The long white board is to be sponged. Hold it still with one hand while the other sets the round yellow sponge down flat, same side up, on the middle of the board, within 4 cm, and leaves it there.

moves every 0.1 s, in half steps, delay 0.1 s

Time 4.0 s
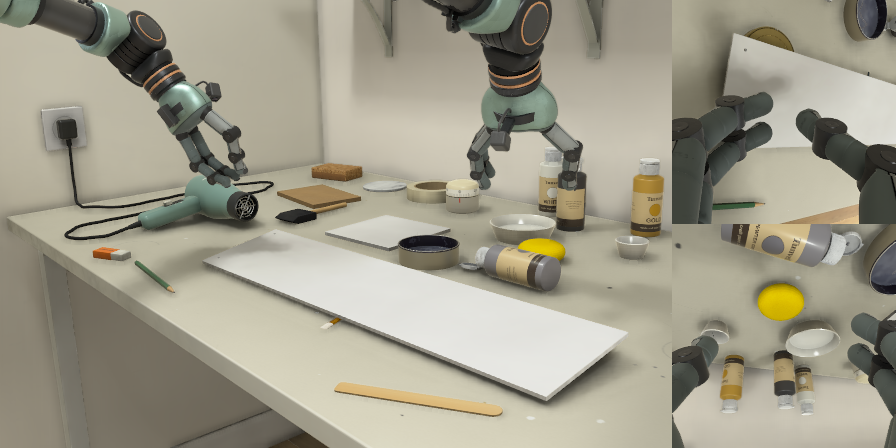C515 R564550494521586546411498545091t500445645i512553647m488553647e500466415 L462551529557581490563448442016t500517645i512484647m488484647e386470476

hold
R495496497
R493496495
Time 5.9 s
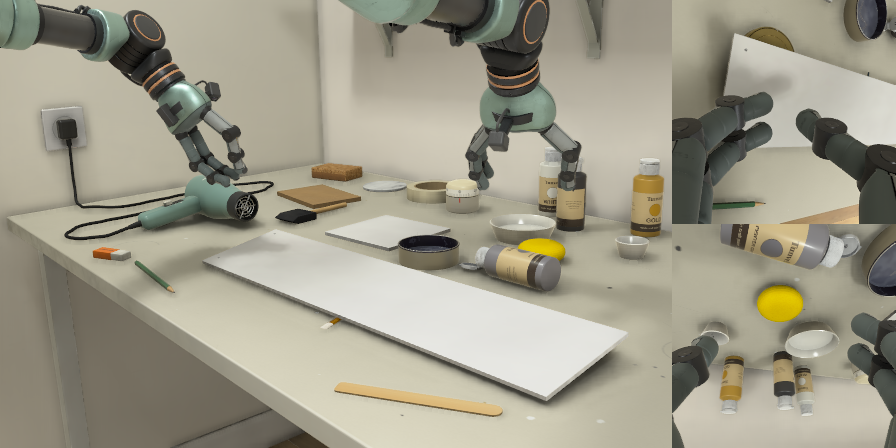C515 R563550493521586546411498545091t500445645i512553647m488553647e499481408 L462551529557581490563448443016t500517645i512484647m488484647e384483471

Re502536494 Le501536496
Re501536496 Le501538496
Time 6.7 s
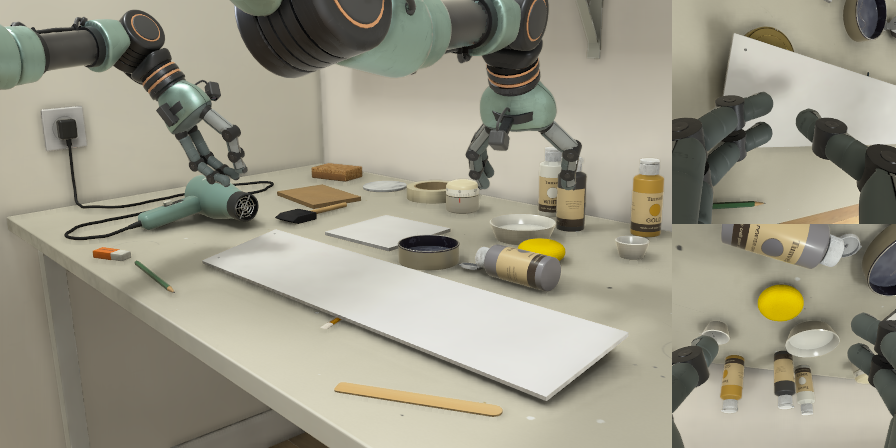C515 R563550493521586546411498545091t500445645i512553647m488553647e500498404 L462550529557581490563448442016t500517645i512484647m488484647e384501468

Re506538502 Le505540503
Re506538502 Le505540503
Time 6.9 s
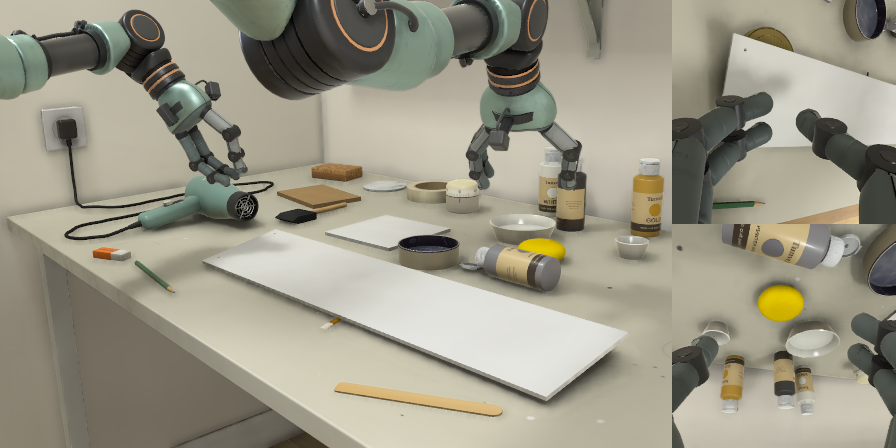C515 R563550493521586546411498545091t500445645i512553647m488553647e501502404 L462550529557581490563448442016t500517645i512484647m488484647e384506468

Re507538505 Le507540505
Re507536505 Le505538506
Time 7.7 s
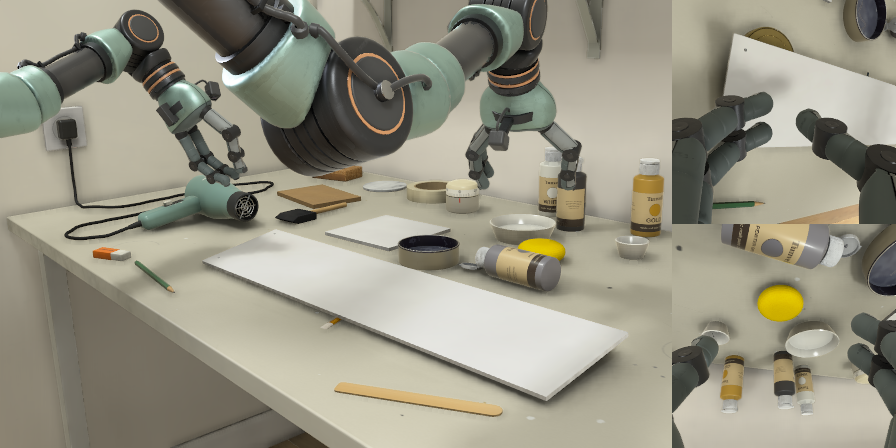C515 R563550493521586546411498545091t500445645i512553647m488553647e504518404 L462550529557581490563448442016t500517645i512484647m488484647e387522469

Re507532510 Le507532510
R497498498e507532510 Le507532510
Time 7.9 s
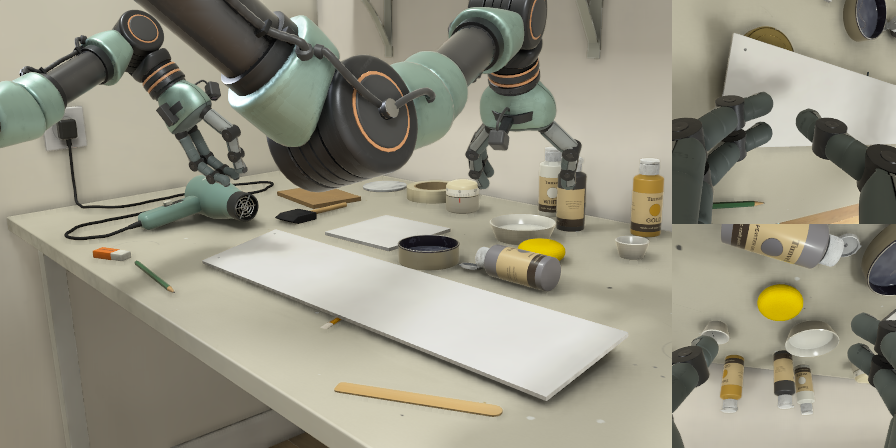C515 R563550493521586546411498545091t500445645i512553647m488553647e505522405 L462550529557581490563448442016t500517645i512484647m488484647e388526470

Re507530510 Le506530512
Re508530513 Le508530513
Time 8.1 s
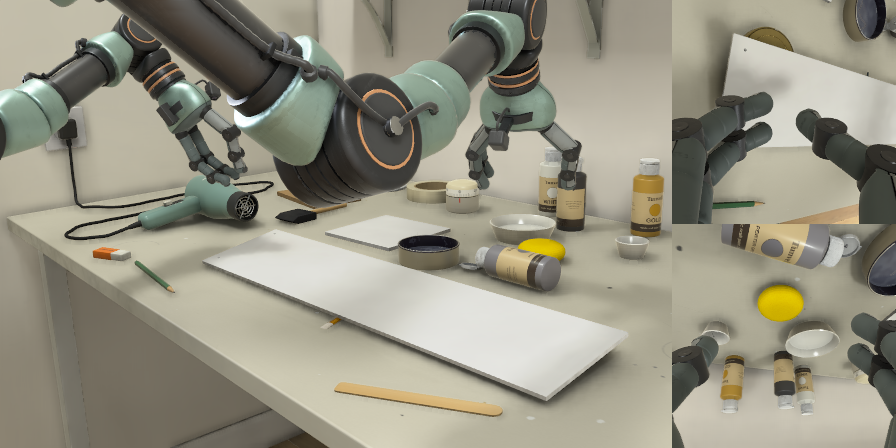C515 R563550493521586546411498545091t500445645i512553647m488553647e506525405 L462550529557581490563448442016t500517645i512484647m488484647e388529471

Re508530513 Le508530513
Re507528515 Le508530513
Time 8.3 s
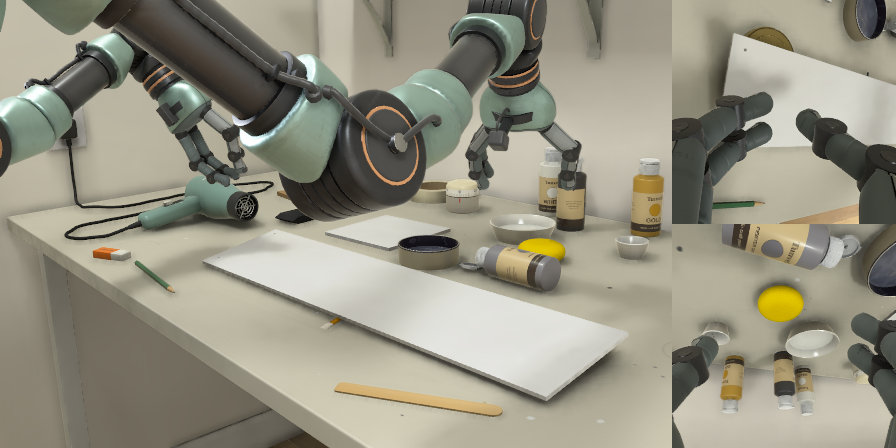C515 R563550493521586546411498545091t500445645i512553647m488553647e507528406 L462550529557581490563448442016t500517645i512484647m488484647e389533472

Re507528515 Le508528513
Re507526515 Le508528513
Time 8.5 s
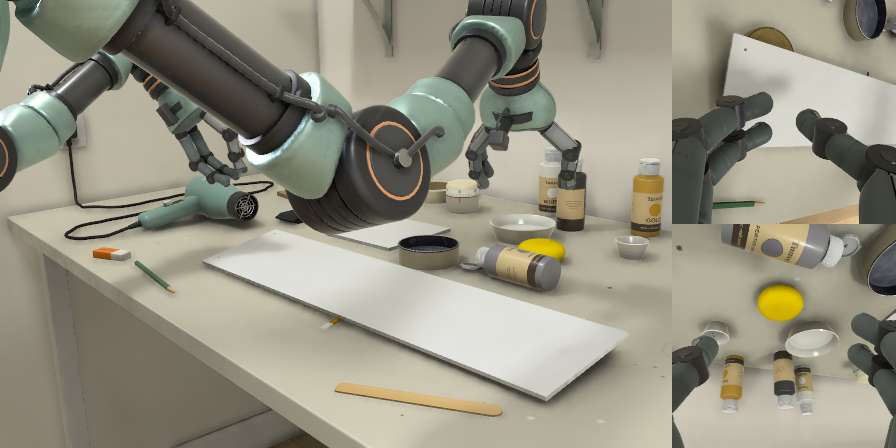C515 R563550493521586546411498545091t500445645i512553647m488553647e508531407 L462550529557581490563448442016t500517645i512484647m488484647e390536473

Re507524515 Le508526513
Re505522513 Le506522512
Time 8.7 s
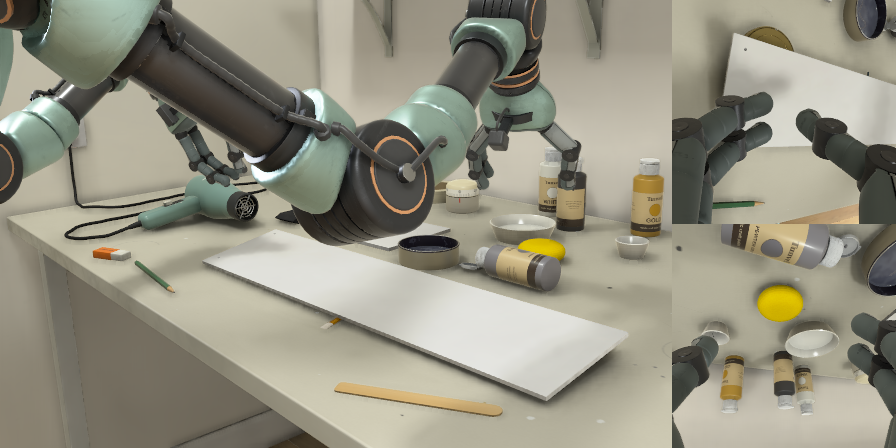C515 R563550493521586546411498545091t500445645i512553647m488553647e508534408 L462550529557581490563448442016t500517645i512484647m488484647e391539474

R498498499e503518512 L497500498e505518511
Re503516512 Le505516511
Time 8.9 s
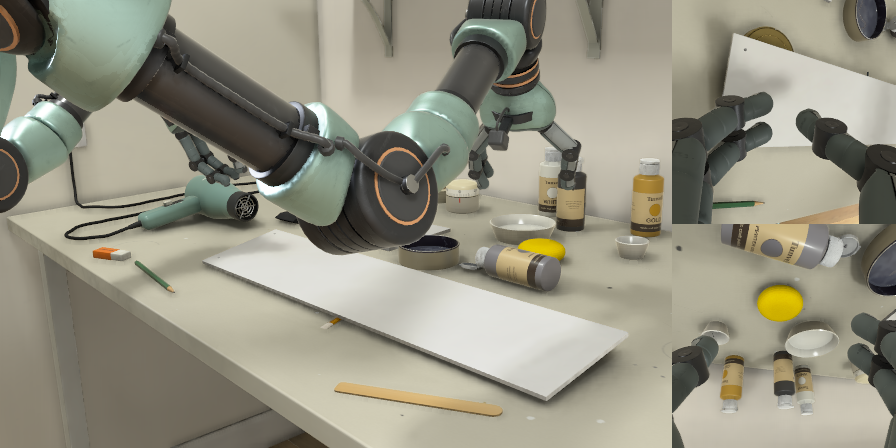C515 R563550493521586546411498545091t500445645i512553647m488553647e509536409 L462550529557581490563448442016t500517645i512484647m488484647e392541475

Re502514511 Le503514510
Re502512511 Le503510510
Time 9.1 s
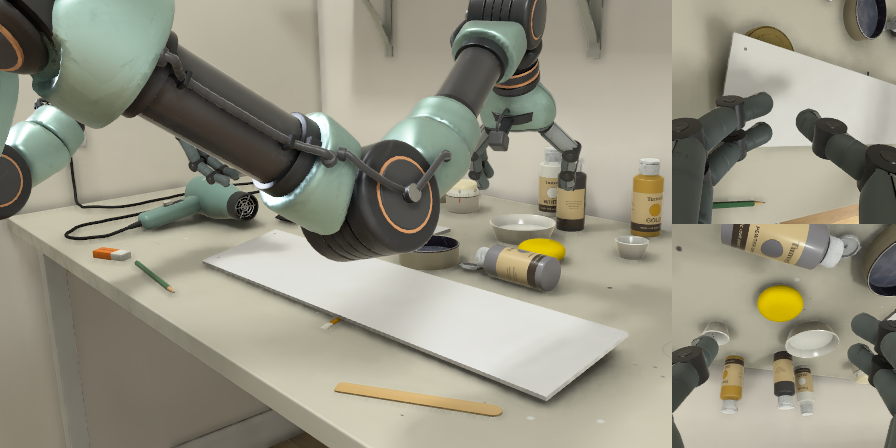C515 R563550493521586546411498545091t500445645i512553647m488553647e510538410 L462550529557581490563448443016t500517645i512484647m488484647e392543476

Re500510510 Le504510508
hold
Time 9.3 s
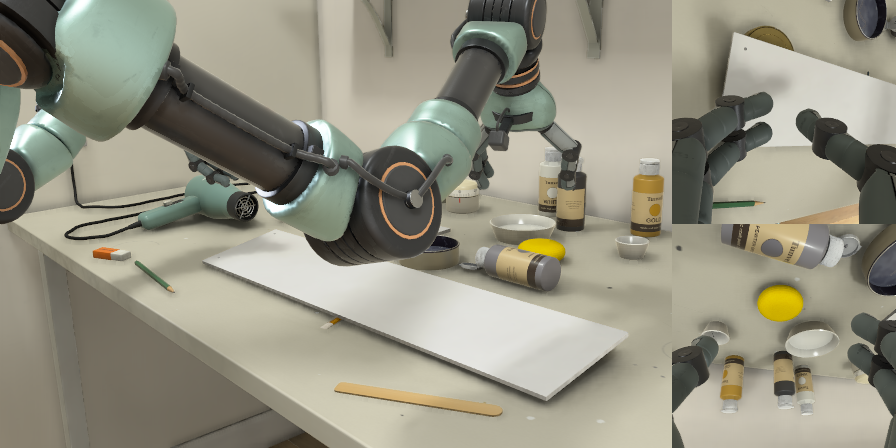C515 R563550493521586546411498545091t500445645i512553647m488553647e510539410 L462550529557581490563448442016t500517645i512484647m488484647e392544477

Re501508508 Le503506507
R497498498
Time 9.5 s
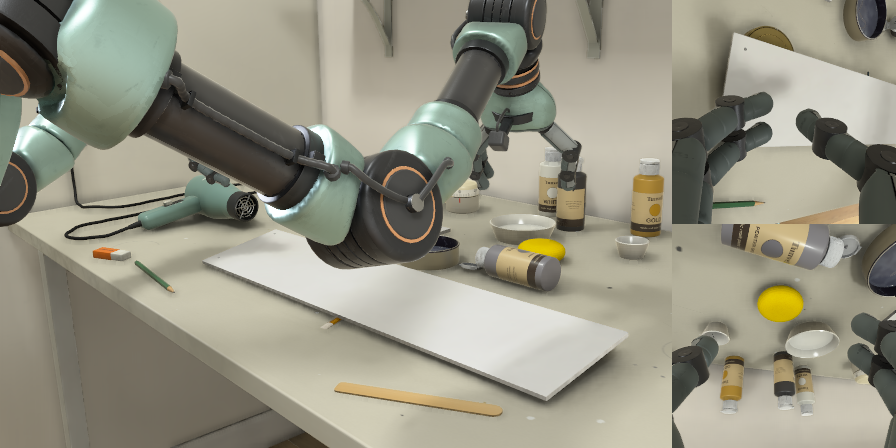C515 R563550493521586546411498545091t500445645i512553647m488553647e510540411 L462550529557581490563448442016t500517645i512484647m488484647e393544477

hold
Re498502506 Le500502503
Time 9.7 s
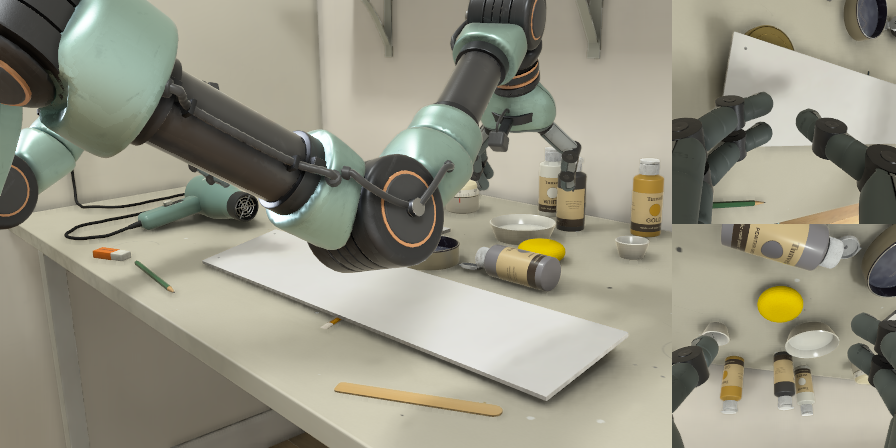C515 R563550493521586546411498545091t500445645i512553647m488553647e510540411 L462550529557581490563448442016t500517645i512484647m488484647e393545477

hold
hold
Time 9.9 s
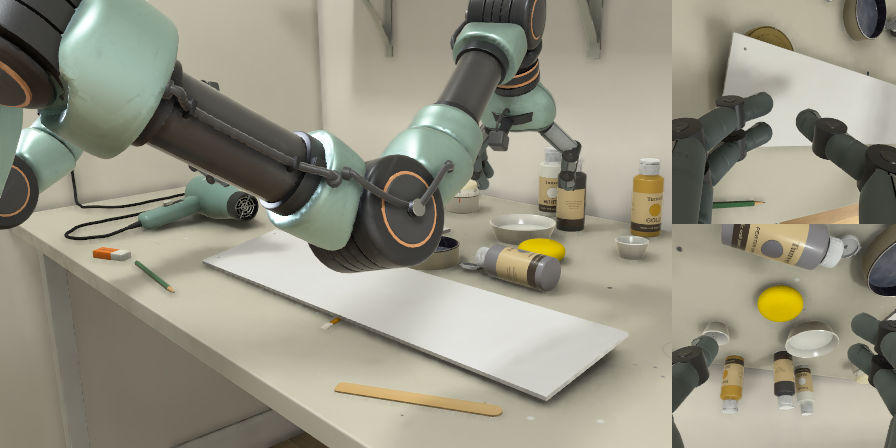C515 R563550493521586546411498545091t500445645i512553647m488553647e510541411 L462551529557581490563448443016t500517645i512484647m488484647e393546477

hold
hold
R501506506 L504504491496502502500
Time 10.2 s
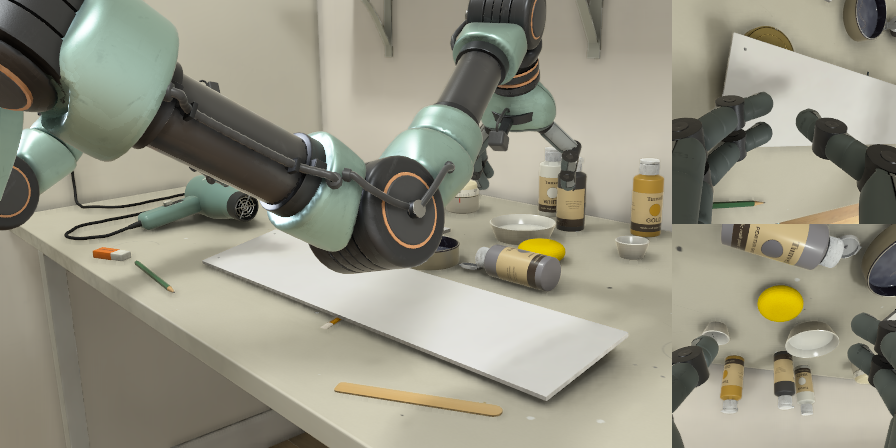C515 R563550493521586546411498545091t500445645i512553647m488553647e510541411 L462550529557581490563448442016t500517645i512484647m488484647e393545477

R506516512498498499500 L513510482488502506500
R514528522498494499500 L522518469480504510500
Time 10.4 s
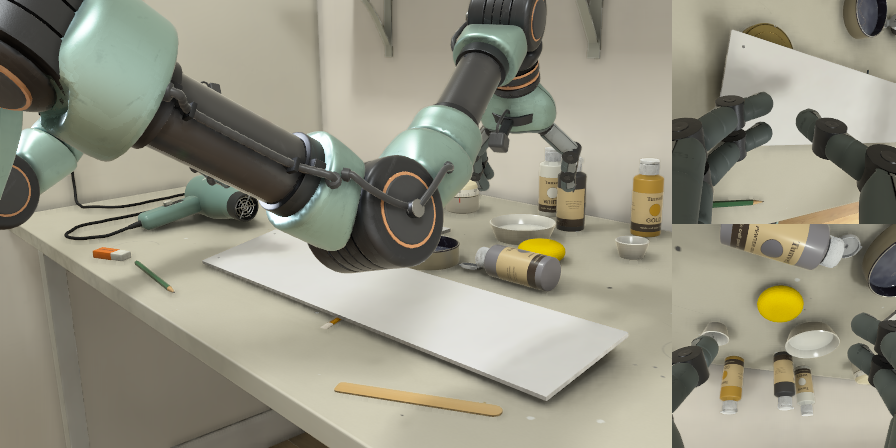C515 R564552494521587546411498545091t500445645i512553647m488553647e510540412 L463551527556582486564447444016t500517645i512484647m488484647e394544477

R518538530500492500500 L528524461475504514500
R522548538501492498500 L534530456473504517500
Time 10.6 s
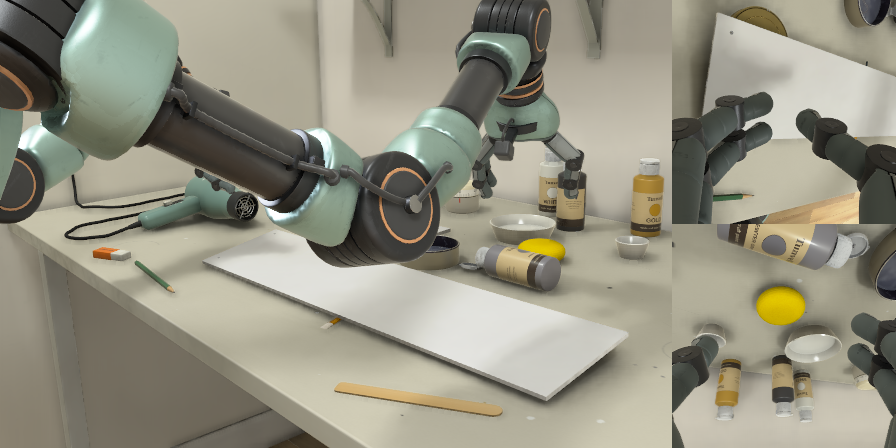C515 R565555496520587546410498543091t500445645i512553647m488553647e510540413 L465553524553583480565446446016t500517645i512484647m488484647e395543477

R524552542500492497500 L536530452470504518500
R524550539500492497500 L535530451469506520500
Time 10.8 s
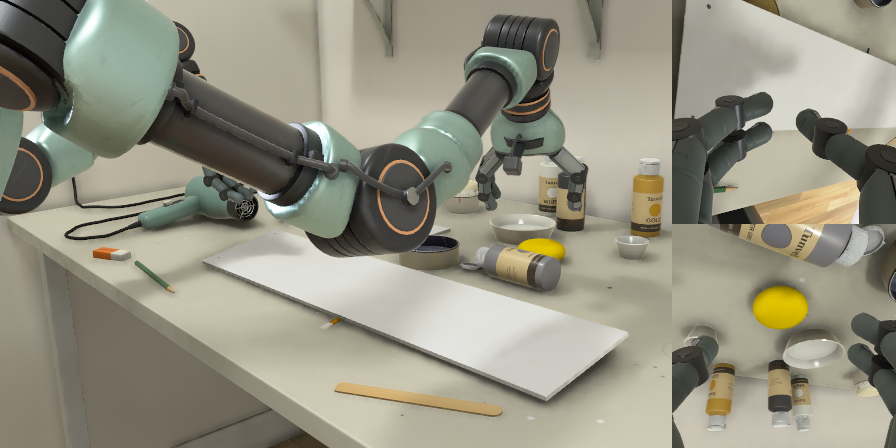C515 R569562502518587546408499539091t500445645i512553647m488553647e509537417 L470558518545584469569445452016t500517645i512484647m488484647e399539477

R517546534500494497500 L534528453470506518500
R513540526501496498500 L534530456471504516500
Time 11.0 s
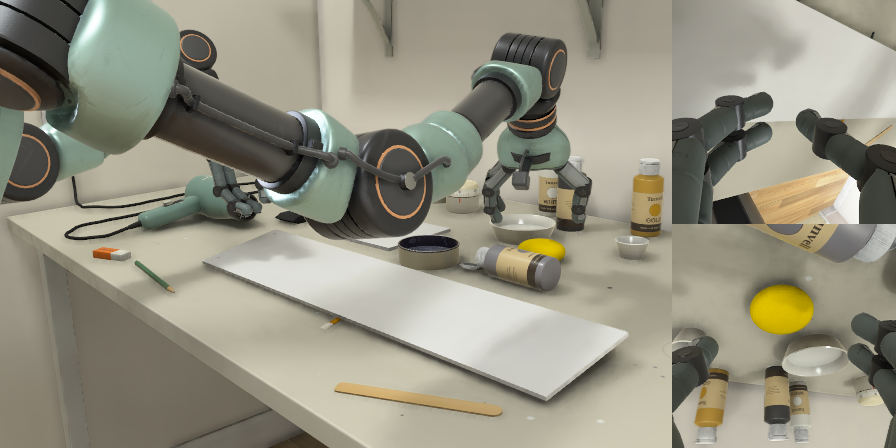C515 R571567506518587546407499537091t500445645i512553647m488553647e509534420 L474561513538582458571445457016t500517645i512484647m488484647e402534478

R508534523 L532532459474504516500
R506532519500500500500 L520536468479502512500
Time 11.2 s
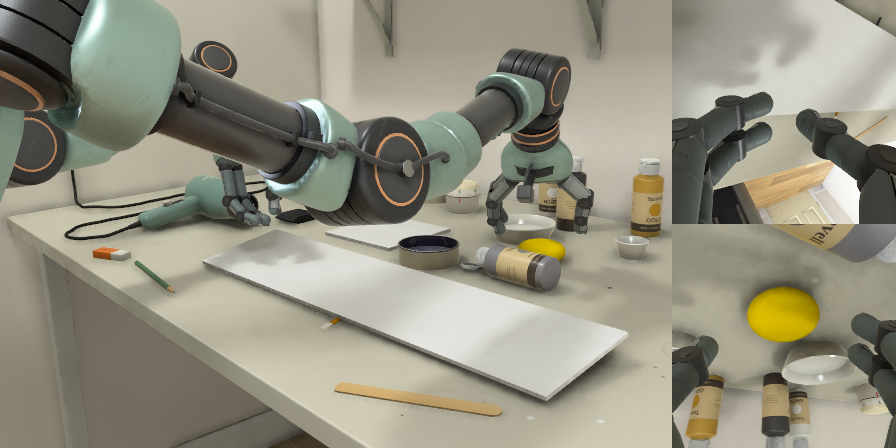C515 R572571508517587547407499536091t500445645i512553647m488553647e509532422 L477564508533580450574445461016t500517645i512484647m488484647e404529480

R504532518 L510538480488500506500
R502526514 L501540491
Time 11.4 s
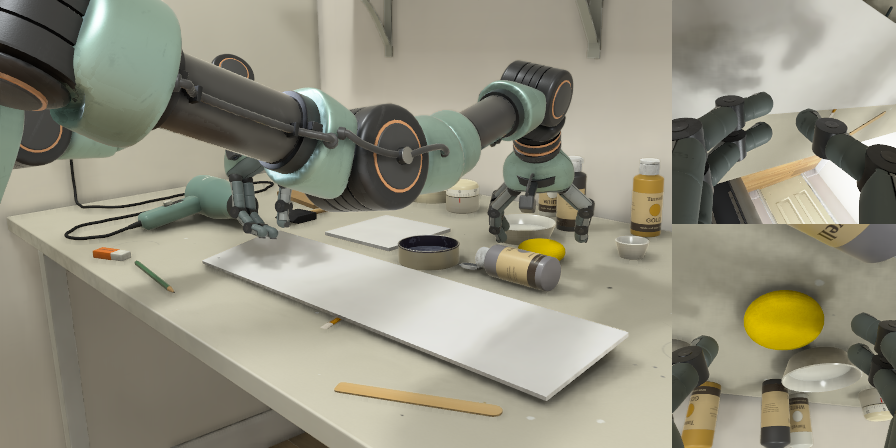C515 R573574510517587547407499536091t500445645i512553647m488553647e508530424 L479567506530579446576446463016t500517645i512484647m488484647e405526480

R501520513t500509501i500497500m500497500 L498536496
R501514508t500517501i500489500m500489500 L496528499
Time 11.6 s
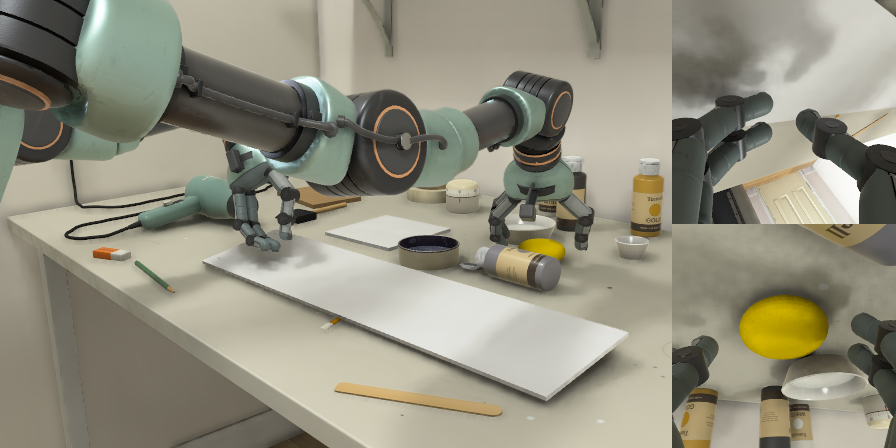C515 R574578512517587547407499536089t500447645i512553647m488553647e508525427 L479572506530578445576445464016t500517645i512484647m488484647e405526481

R499512504t500515500 L497520498
R497506500t500507500i500489500m500489500 L497510498
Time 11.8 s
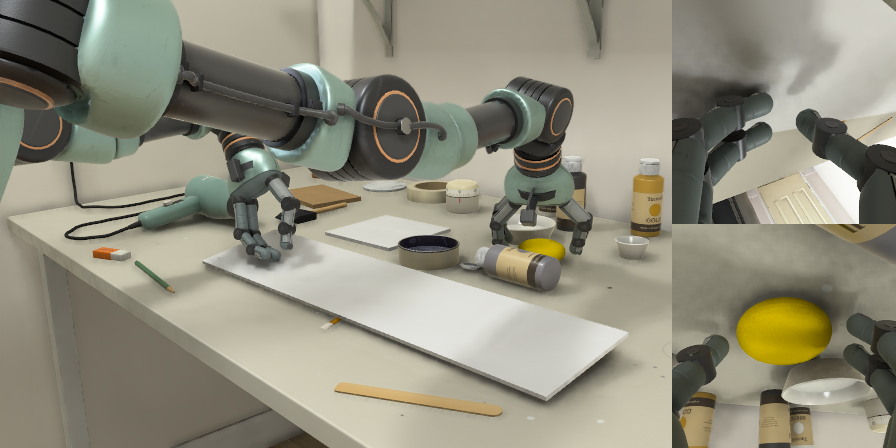C515 R574579513517587547407499536074t500456646i512547647m488547647e508524427 L479574506530578445576445464016t500517645i512485646m488484647e405526481

Ri500496500m500496500
R497498498t500501500i500495500m500495500 Li500497501
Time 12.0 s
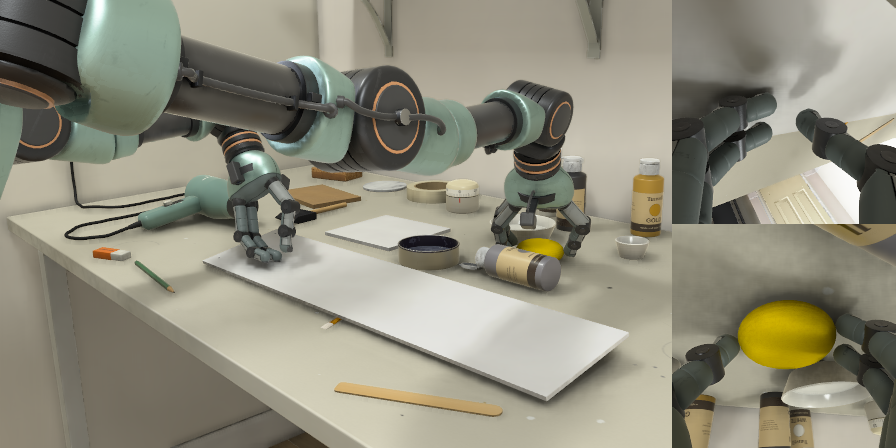C515 R574579513517587547407499536064t500460646i512541647m488541647e509521428 L479575506531578446576445464014t500517645i512487645m488484647e405525481

Rt500500499i500492499m500492499 Li500495502
Rt500514497i500482497m500482497
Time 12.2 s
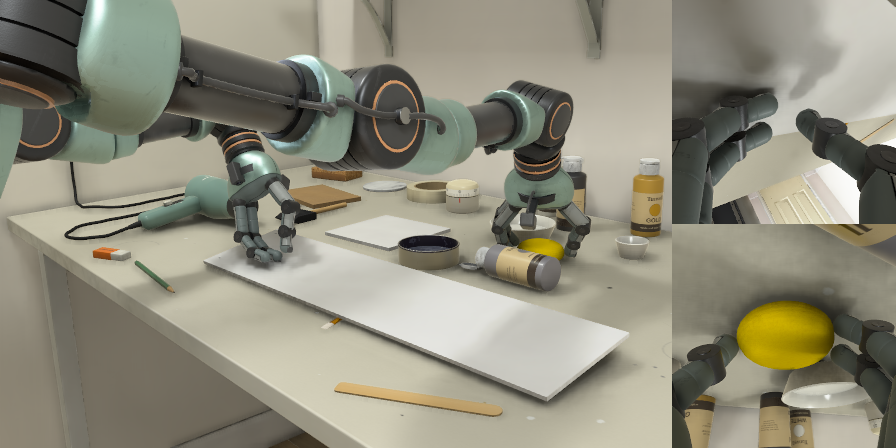C515 R574580513517587547407499536061t500460646i512539647m488539647e509521428 L479575506530578446576445464014t500517645i512488645m488484647e405525481

Rt500526494i500474495m500475495 L495500497i500493502
Rt500523495i500479496m500480496 Li500493503
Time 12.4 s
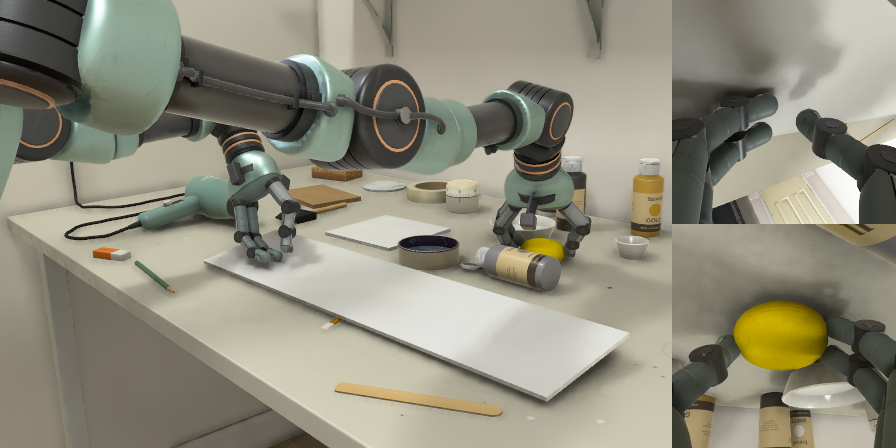C515 R574580513517587547407499536042t500468644i512528645m488527645e509521428 L479575506531578446576445464014t500517645i512488645m488484647e405525481

Rt500513497i500487498m500487498 Li500492503
Rt500505500i500492500m500493500
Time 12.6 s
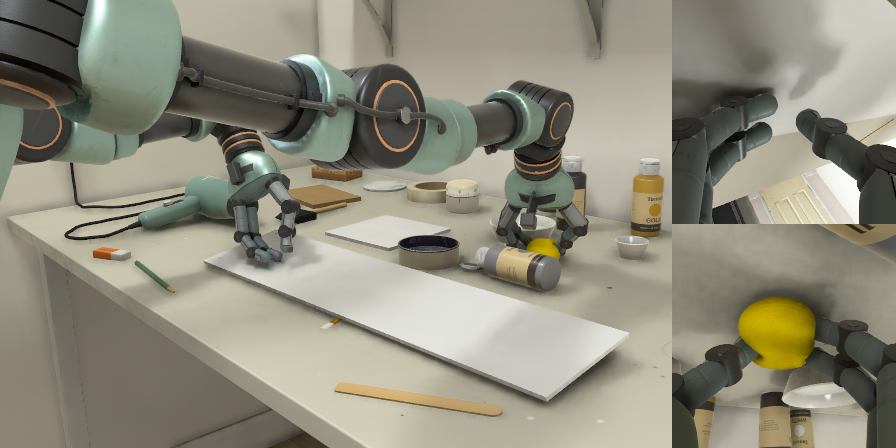C515 R574580513517587547407499536028t500476643i512522644m488520644e509521428 L479575506531578446576445464014t500517645i512487645m488484647e405525481

Rt500502501i500495501m500496501 Li500491503
R495496497t500500501i500497501m500498501 Li500491503
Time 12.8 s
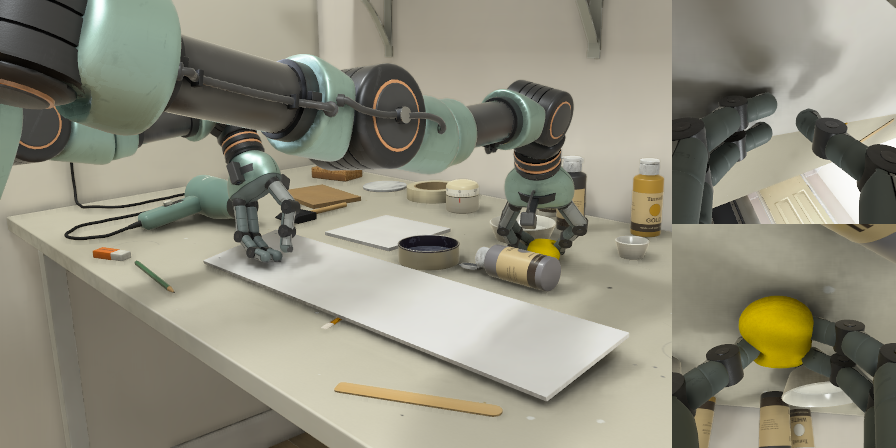C515 R574579513517587547407499536030t500474644i512521646m488520645e509521428 L479575506531578446575445464014t500517645i512487646m488484647e405525481

R492478494t500501501m500499501 L495504497i500490503
R489458492501498498500t500501500
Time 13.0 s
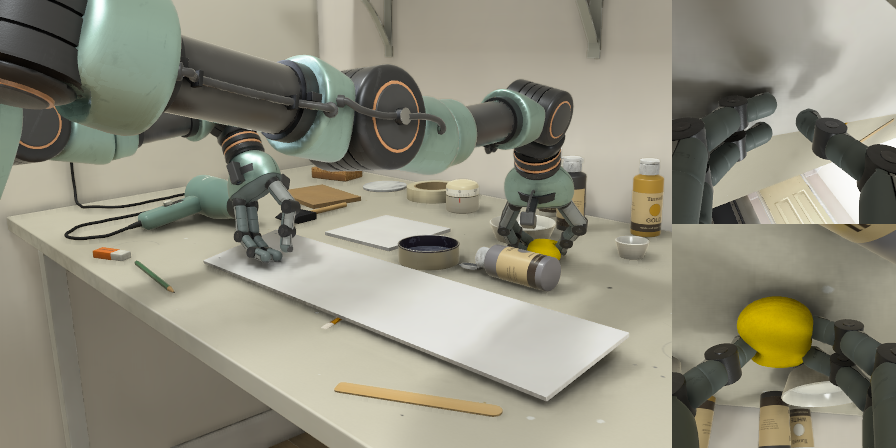C515 R574578513517587547407499536033t500472645i512522647m488521646e508523428 L479575506531578446575445464014t500517645i512487646m488484647e405525481

R482434487501496498500i500497499 L495506497i500489503
R473418483501496498500t500502500m500498500 Li500488503
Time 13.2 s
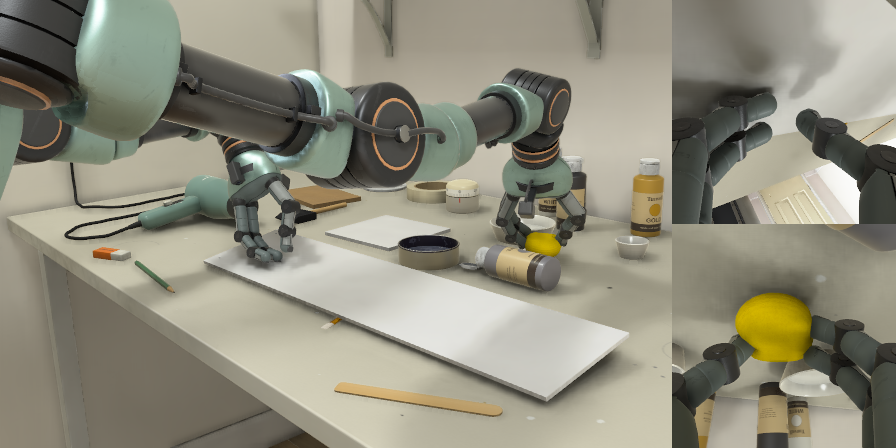C515 R572572512517586547406500535034t500470646i512523647m488521647e508528426 L479575506531578446575445464014t500517645i512487645m488484647e405525481

R460420477501494498500 L495506497i500487504
R447434467502490497500t500502500i500497500m500499500
